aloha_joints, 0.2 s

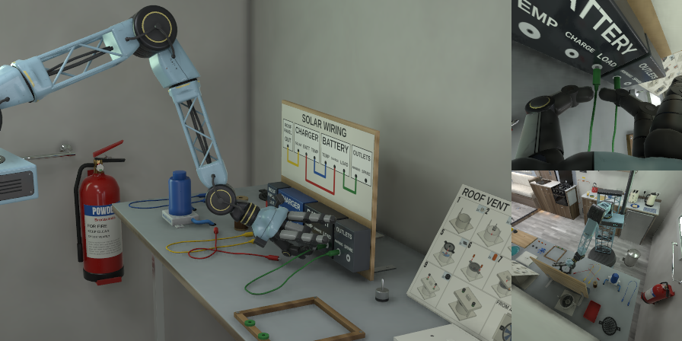R joints 1 66 -19 104 27 -43 54, 824 -331 56, 65 -58 -49, -18 -74 65, 7, tips 0 -17 158, 30 125 157, 0 13 160, -30 122 160. Torso joints 660. Camera -490 -1793 780, 59 77 -25, 79 -61 0
[0.016, 1.151, -0.327, 1.815, 0.472, -0.742, 0.942, 0.05, 0.000, -0.017, 0.158, 0.030, 0.125, 0.157, 0.000, 0.013, 0.160, -0.030, 0.122, 0.160, 0.660]

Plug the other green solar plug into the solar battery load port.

[0.016, 1.151, -0.328, 1.807, 0.475, -0.735, 0.938, 0.00, 0.000, -0.013, 0.158, 0.030, 0.125, 0.156, 0.000, 0.009, 0.160, -0.030, 0.125, 0.157, 0.660]
